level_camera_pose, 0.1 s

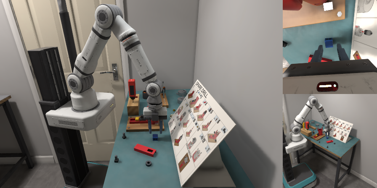R 44 512 718, 0 100 -9, 100 0 -8, 41. Camera 564, -2 39 92, 100 5 0
R511628429500600491600500492041

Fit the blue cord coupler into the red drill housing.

R511632430500600491600500492041
